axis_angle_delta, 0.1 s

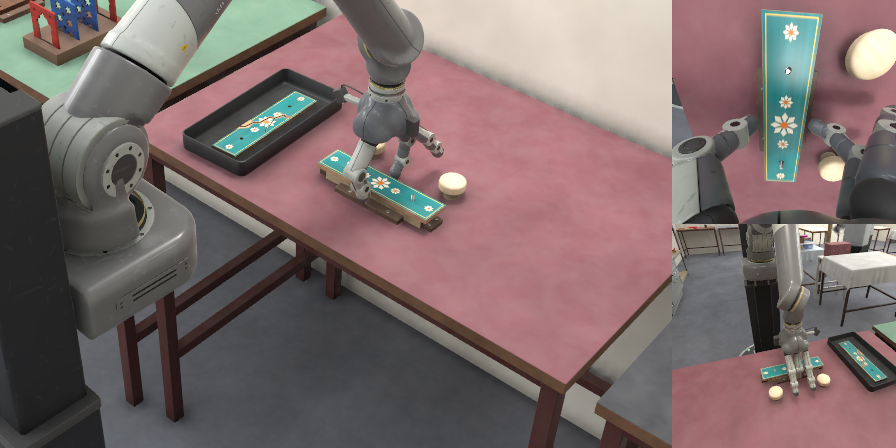R 643 16 837, 0 0 -100, 100 6 0, 66, tips 0 -46 172, 30 123 158, 0 43 174, -30 124 157. Base. Camera -556 -960 1988, 58 52 -63, 69 -73 3

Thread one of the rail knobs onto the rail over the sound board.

position: 0.0 0.0 1.1; gripper: 6.6; thumb: 0.0 0.0 0.0; index: 0.0 0.2 -0.2; middle: 0.0 0.1 0.1; ring: 0.0 0.0 0.0
base: 0.0 0.0 0.0
